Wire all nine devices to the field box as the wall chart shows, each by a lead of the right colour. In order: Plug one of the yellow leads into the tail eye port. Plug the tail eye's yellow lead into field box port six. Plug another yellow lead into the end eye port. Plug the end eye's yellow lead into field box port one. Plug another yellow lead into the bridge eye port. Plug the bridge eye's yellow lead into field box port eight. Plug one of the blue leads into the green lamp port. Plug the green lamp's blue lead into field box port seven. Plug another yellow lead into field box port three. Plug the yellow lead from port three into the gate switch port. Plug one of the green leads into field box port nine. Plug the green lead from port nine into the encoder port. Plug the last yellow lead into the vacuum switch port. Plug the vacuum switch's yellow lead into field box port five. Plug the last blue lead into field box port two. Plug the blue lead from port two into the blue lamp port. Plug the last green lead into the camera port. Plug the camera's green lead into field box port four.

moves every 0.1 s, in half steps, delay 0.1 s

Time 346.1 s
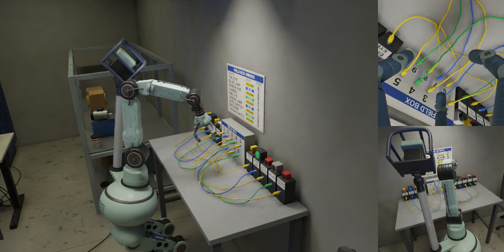C522 R513682659524597509445506584088t500448647i545526647m455526646e414607664

hold
hold
hold
hold
hold
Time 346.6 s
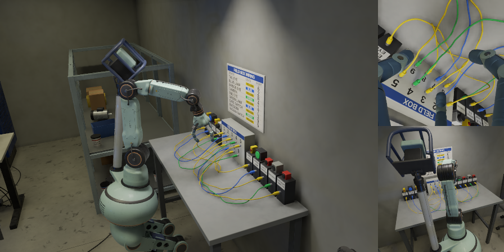C522 R514682659523597508445506584088t500448647i545526647m455526646e414607664

hold
hold
hold
hold
hold
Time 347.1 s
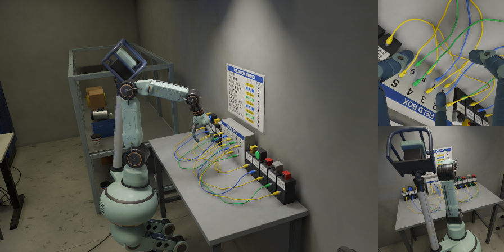C522 R514682659523597508445506584088t500448647i545526647m455526646e414607664

done
